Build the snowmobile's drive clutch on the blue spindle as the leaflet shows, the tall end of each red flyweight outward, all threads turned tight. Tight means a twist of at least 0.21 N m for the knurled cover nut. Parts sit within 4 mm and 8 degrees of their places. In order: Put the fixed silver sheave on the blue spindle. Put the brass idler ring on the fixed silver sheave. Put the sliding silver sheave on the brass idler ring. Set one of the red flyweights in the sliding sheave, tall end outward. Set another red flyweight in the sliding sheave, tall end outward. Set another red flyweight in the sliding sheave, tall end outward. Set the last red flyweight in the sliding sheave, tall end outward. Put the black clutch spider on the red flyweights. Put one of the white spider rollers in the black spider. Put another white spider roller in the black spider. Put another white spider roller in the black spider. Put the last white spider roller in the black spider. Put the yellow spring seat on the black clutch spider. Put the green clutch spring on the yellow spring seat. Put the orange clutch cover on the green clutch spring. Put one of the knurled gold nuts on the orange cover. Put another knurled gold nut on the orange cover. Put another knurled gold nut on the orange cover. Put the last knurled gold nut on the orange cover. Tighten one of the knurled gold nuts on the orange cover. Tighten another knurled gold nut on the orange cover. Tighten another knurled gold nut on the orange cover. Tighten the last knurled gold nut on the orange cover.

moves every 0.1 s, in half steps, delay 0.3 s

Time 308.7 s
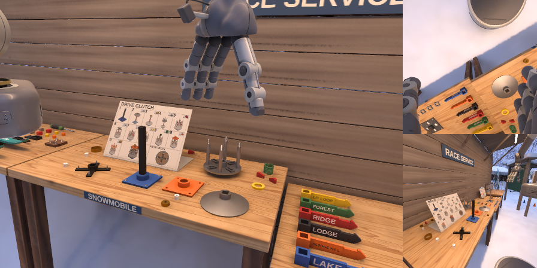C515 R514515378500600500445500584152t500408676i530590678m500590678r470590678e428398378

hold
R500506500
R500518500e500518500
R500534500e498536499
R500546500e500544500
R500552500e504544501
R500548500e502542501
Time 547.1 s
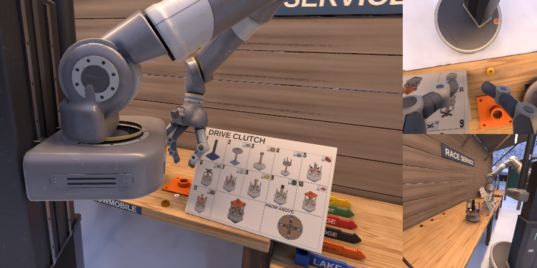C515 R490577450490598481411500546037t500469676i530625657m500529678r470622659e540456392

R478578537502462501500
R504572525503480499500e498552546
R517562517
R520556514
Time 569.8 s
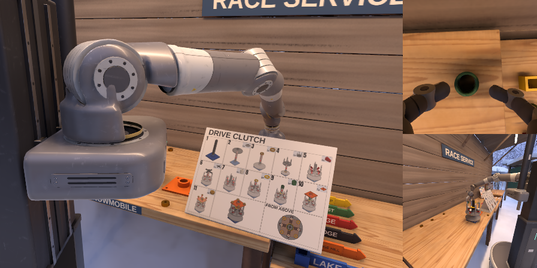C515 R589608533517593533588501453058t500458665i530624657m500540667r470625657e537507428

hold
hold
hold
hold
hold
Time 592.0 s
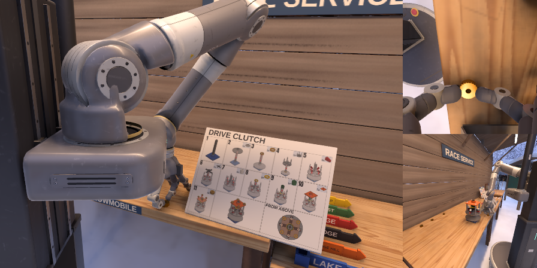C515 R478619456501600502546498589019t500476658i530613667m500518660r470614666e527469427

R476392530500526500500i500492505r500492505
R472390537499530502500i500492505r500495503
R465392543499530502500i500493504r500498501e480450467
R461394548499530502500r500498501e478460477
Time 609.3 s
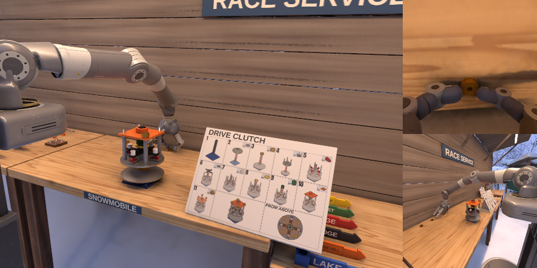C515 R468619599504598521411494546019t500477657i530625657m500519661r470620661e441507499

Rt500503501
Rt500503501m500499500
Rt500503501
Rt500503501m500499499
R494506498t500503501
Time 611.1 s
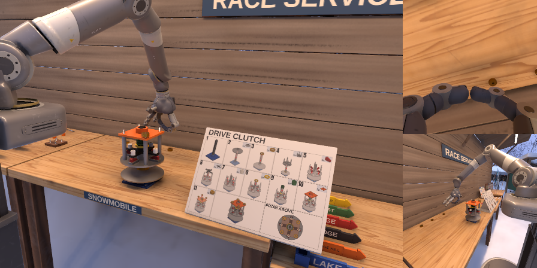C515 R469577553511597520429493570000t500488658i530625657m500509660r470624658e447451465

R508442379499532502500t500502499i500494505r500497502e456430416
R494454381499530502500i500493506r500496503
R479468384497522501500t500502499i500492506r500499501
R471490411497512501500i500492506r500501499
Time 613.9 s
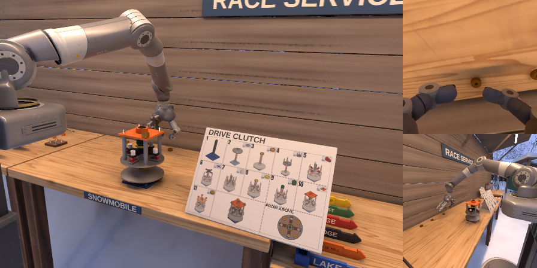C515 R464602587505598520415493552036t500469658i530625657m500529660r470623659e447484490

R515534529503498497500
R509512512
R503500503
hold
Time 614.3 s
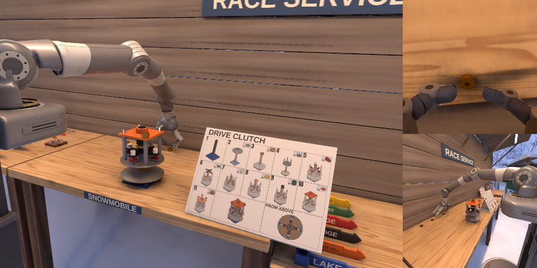C515 R467615599504598520413493548036t500469658i530625657m500529660r470623659e442504499

hold
hold
hold
R502498501
hold
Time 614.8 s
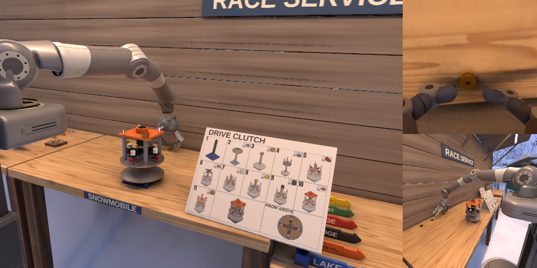C515 R467615599504598521413494548036t500469658i530625657m500529660r470623659e442504499

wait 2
R500504500
R500508500
R498512499
R498514499
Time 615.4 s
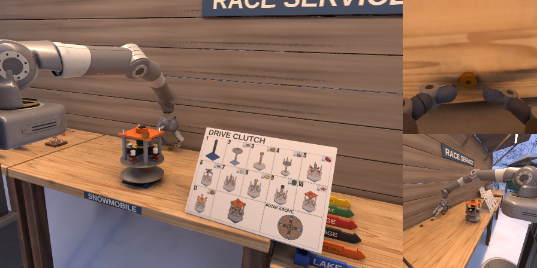C515 R467615599505598521413494548036t500469658i530625657m500529660r470623659e442504499

R500514500
R500514500
R500510500
R500504500
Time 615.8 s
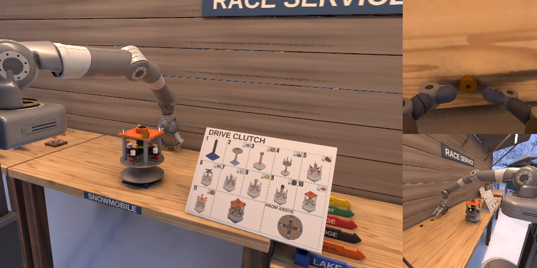C515 R467618599504598521413494548036t500469658i530625657m500529660r470623659e441506499

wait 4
R501502498
hold
hold
hold
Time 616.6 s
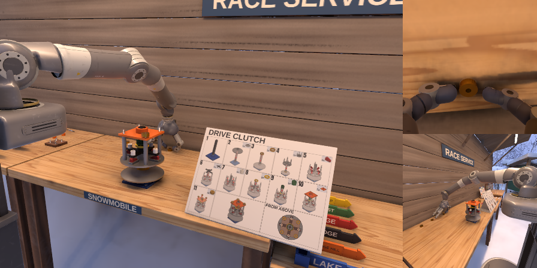C515 R467620599505598521413494548036t500469658i530625657m500529660r470623659e441507499

R500498500t500505500m500495500r500502498
hold
Rt500505500m500495500
Rt500503500m500495500
Rt500503500m500495500
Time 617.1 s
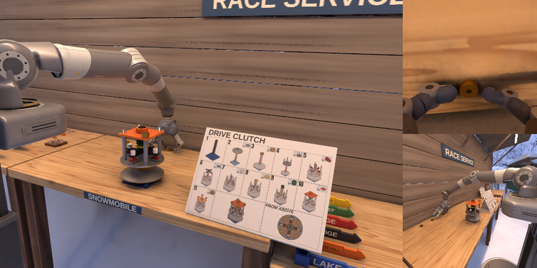C515 R467620599505598521413494548032t500471658i530625657m500526660r470622659e441507499

Rt500503500m500495500
Rt500504500m500495500
Rt500500499m500499500
Rt500501498i500499501m500496498r500502498
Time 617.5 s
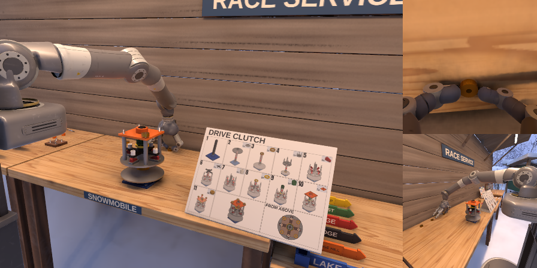C515 R467620599505598521413494548022t500475658i530625657m500520660r470622659e441507499

Rt500503497i500495504m500493496r500498501
Rt500505497i500491507m500490495r500494505
Rm500491495r500493506
Rt500506498i500492506m500490495r500494504
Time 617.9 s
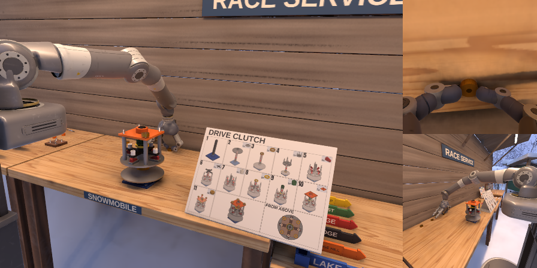C515 R467620599505598521413494548019t500476658i530624657m500519660r470621660e441507499

R499496497i500492506r500495503
R491482484i500492505r500495503
R484462469i500492505r500492505
R480438450500504500500i500492505r500492505e531410460
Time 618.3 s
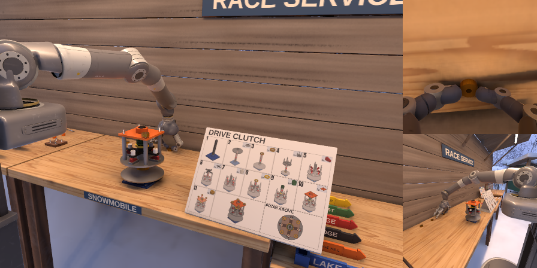C515 R467620599505598521413494548019t500476658i530614665m500519660r470611668e441507499

R477424434499506502500i500492505e529392449
R486414421499512502500i500492504r500496502e519380443
R499408410497518501500e511380434
R512406404497522501500e508388426
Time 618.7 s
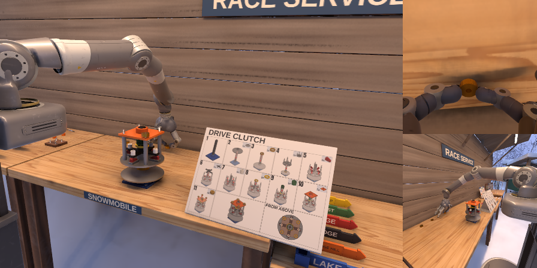C515 R463610590505598522414494550019t500476658i530604672m500519660r470603673e447487491

R521410401497524501500i500497501r500498501e501396422
R524414398499524502500
R525418396499524502500
R526422393497526501500
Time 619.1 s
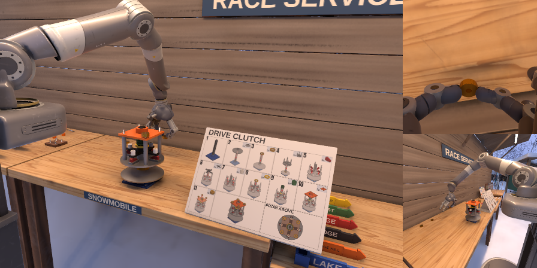C515 R464590570508597521421494561019t500476658i530597675m500519660r470600674e448461475

R525428390497528501500
R517434385497530501500
R509442382497530501500
R496454382499526502500e450438422
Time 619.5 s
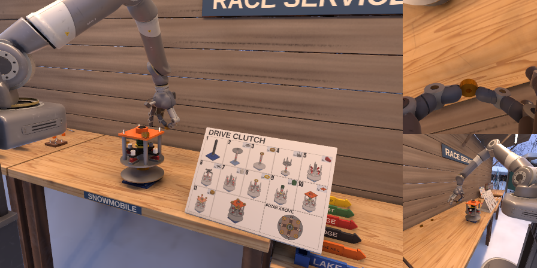C515 R470572547512597519435493575019t500476658i530595676m500519660r470599675e443441456

R482468385499520502500e446446427
R473488409497512501500
R467510443
R477516475
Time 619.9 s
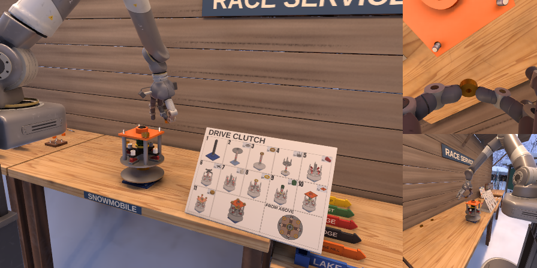C515 R470561521516597517451493587019t500476658i530595676m500519660r470599675e431426438

hold
hold
R498498499
hold
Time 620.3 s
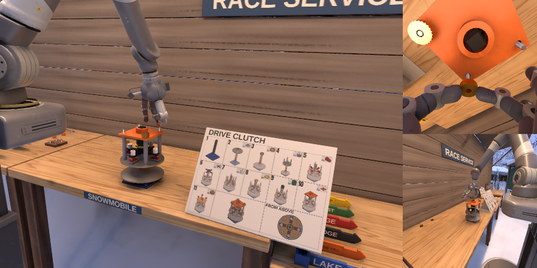C515 R465562510516598515454494589019t500476658i530595676m500519660r470599675e427423436

R499500502497500501500
R501500503496500501500
R501502503496502501500
R497506501
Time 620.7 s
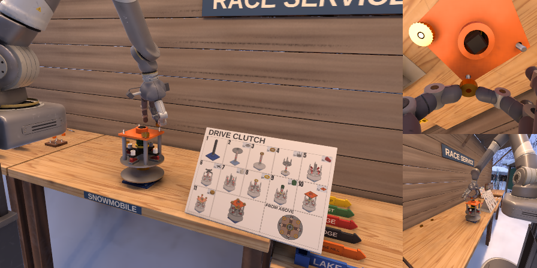C515 R465562509516598515454494589019t500476658i530595676m500519660r470599675e427424436

R498510499
R501512498
R500512500
R500512500
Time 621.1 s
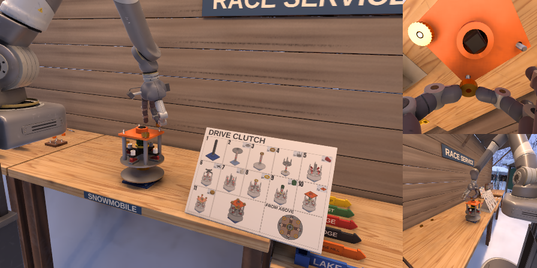C515 R465563510515598512455496589019t500476658i530595676m500519660r470599675e428424438

R500510500
R500508500
hold
hold
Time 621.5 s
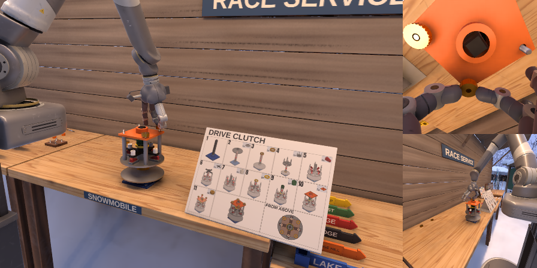C515 R465566510515598512455496589019t500476658i530595676m500519660r470599675e429425439

Rt500507497m500489495r500499500
hold
R498500499t500506497m500490495r500499500
Rt500503499m500495498
R498502499t500499500m500501500r500501500
Rt500498500m500502500
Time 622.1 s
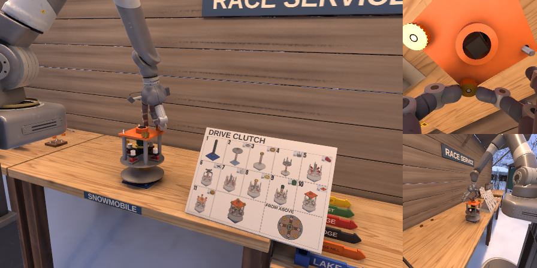C515 R465566510515598512455496589019t500476658i530595676m500518660r470597675e430426439

R498500499t500496500m500504500
Rt500495500m500505500
Rt500493500i500511494m500508500r500510494
Rt500496500i500517491r500515491
Ri500517490r500516490
R491490497500498500500i500515490r500515489
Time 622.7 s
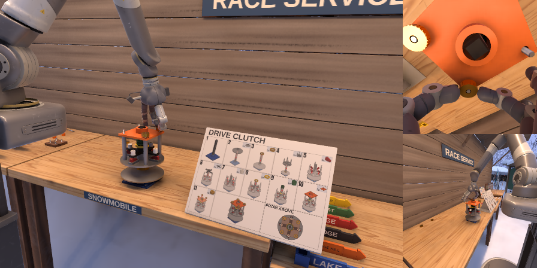C515 R465567510515598512455496589027t500472658i530595676m500523660r470599675e430426439

R477476494i500513491r500511491
R459474513500490500500i500510493r500508493
R446486544500478500500i500506495
R438502575500472500500
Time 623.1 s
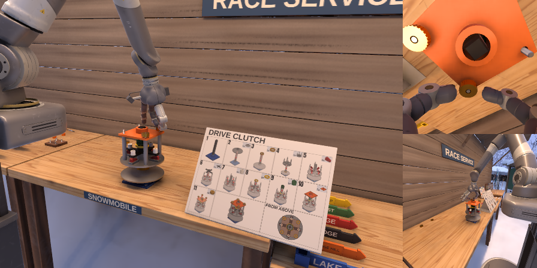C515 R463565509515598512454496589036t500469658i530616664m500528660r470618663e427424438

R435514596500472500500i500502498r500501499
R434524606502474501500i500503497e529536566
R435530608502476501500
R438534607502478501500
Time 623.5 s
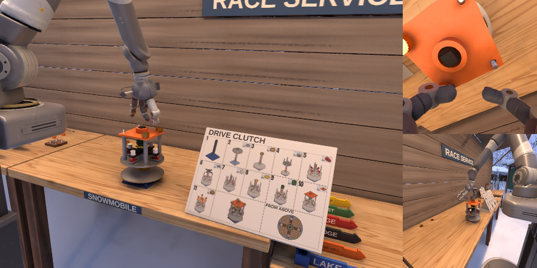C515 R451563521513598515440496580036t500469658i530622659m500528660r470624657e427425446

R439536608502480501500
R441538608502480501500i500504496
R443542605502480501500
R445546605504480499500
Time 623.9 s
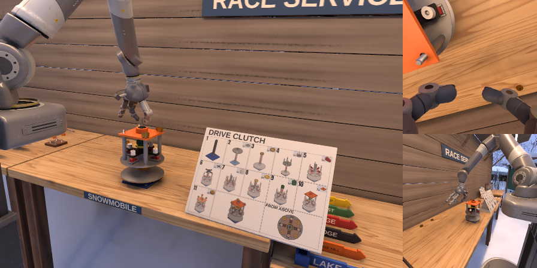C515 R436570545510598517427495568036t500469658i530622659m500528660r470624657e432436464

R446548606504482499500e496572582
R446550606502482501500e494580581
R449552605502480501500e484582579
R448554607504480499500e476588577
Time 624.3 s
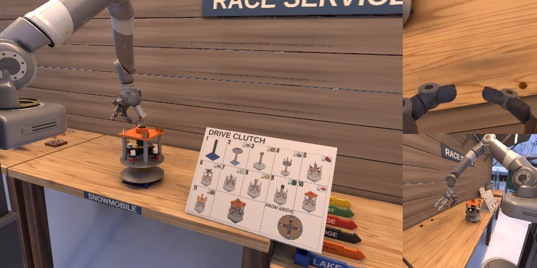C515 R423580569507598519418495556036t500469658i530622659m500528660r470624657e431451483

R451556606504482499500
R454558602504486499500
R457560601504492499500
R465558591502496501500
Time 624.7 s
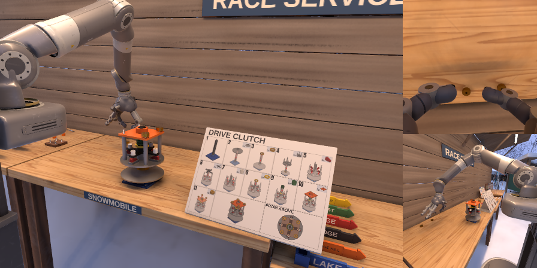C515 R410594595503598520410494542036t500469658i530622659m500528660r470624657e426471501

R474552578
R481546570
R491542559
R503538546
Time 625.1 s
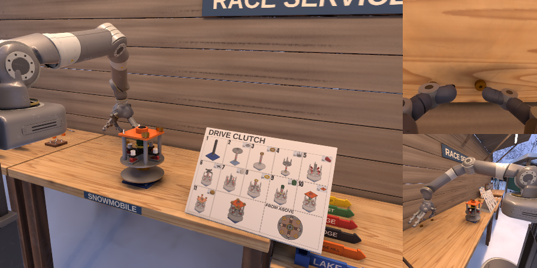C515 R402605613502598520408494538036t500469658i530622659m500528660r470624657e413495514

R509524527
R507508511
hold
R500498500503500499500
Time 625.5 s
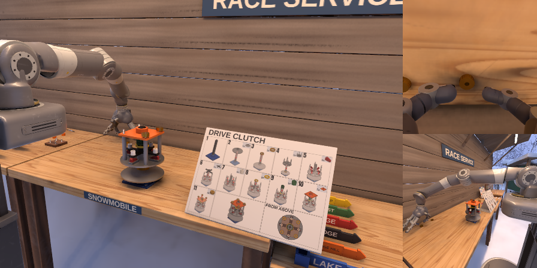C515 R400615624502598520408494538036t500469658i530622659m500528660r470624657e402513518

hold
R502498501
hold
R503502499
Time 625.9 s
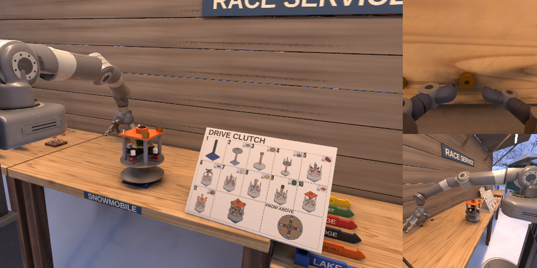C515 R400615625502598521408494538036t500469658i530622659m500528660r470624657e403512518

R504506499
R504510499
R500514500
R500514500
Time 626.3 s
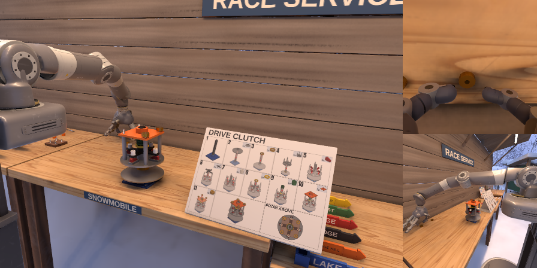C515 R401615625502598521408494538036t500469658i530622659m500528660r470624657e403512518

R500514500
R500512500
R500506500
R500502500
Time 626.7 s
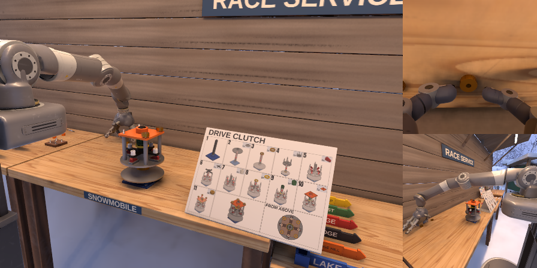C515 R401618625502598521408494538036t500469658i530622659m500528660r470624657e402515518

hold
hold
Rt500503500i500503498m500497500
R501500498t500506500m500495500
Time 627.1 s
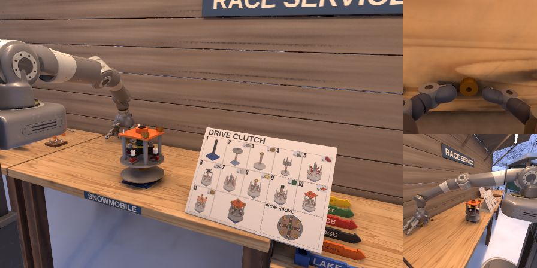C515 R401619625502598522408493538036t500469658i530622659m500528660r470624657e401516518

Rm500495500
Rm500495500
Rt500503500m500495500
R500500500t500503500m500495500
Rt500503500m500495500
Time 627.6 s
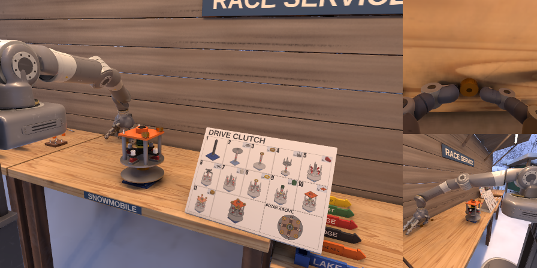C515 R401620625502598522408494538026t500474658i530624657m500523660r470624657e402516518

Rt500504499m500494499
Rt500501498i500499501m500497498r500500501
Rt500503497i500495505m500494496r500495505
Rt500505496i500493506m500490494r500493506
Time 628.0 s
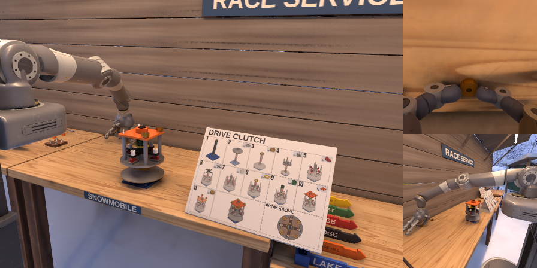C515 R401619625502598522408493538020t500476659i530625657m500519661r470624657e402516518

Ri500493506r500491508
Rt500507497i500492506m500489495r500492506
R499496497i500492506r500492506
R493482485i500492506r500492505
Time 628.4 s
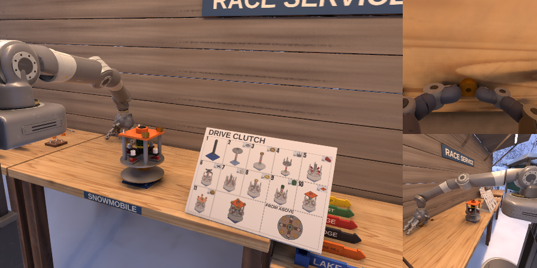C515 R401620625502598521408494538020t500475658i530618662m500519660r470618663e402516518

R488464468i500492505r500492505
R490450452500508500500i500493504r500493504
R494446440500518500500i500495503r500492504e544398478
R501444432500526500500i500494503r500493504
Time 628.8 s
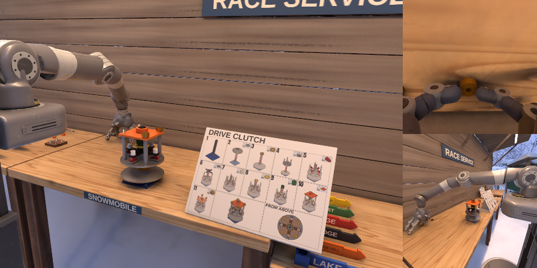C515 R400616622502598522408494538020t500476658i530609669m500519661r470608670e406507517

R510440421497534501500i500494503r500494503
R517436408497540501500r500495502
R518434398497542501500i500496502
R520432392497540501500i500496502r500497501
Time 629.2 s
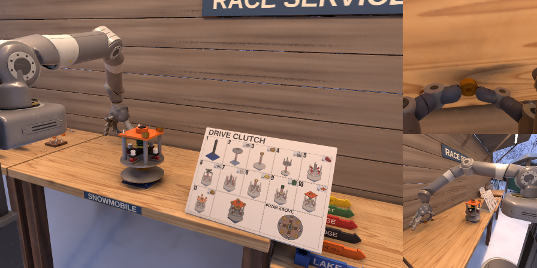C515 R400602604507597521419493559020t500476658i530600674m500519661r470599675e415482511

R525432390497538501500e509396435
R526434388497538501500e506404432
R527438386497538501500e496408428
R527440386498536499500e491416424
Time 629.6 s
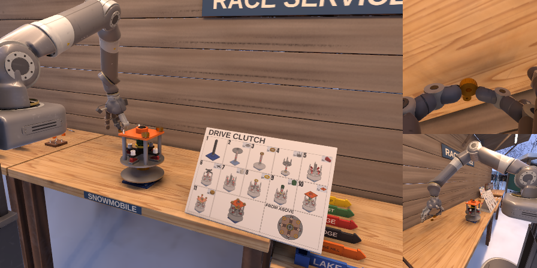C515 R405589583512597519438493578020t500476658i530597676m500519661r470595676e417457498

R527444384496536499500e488422421
R530446383496536501500e483428417
R532448384497538501500
R532452384497538501500
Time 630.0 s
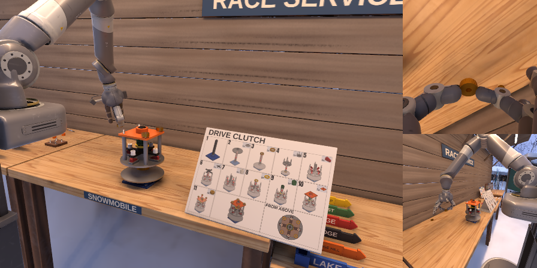C515 R411575557517597515462493592020t500476658i530596676m500519661r470595676e415437480

R532456384497540501500
R534460383497542501500
R538464384497544501500
R539472388497548501500
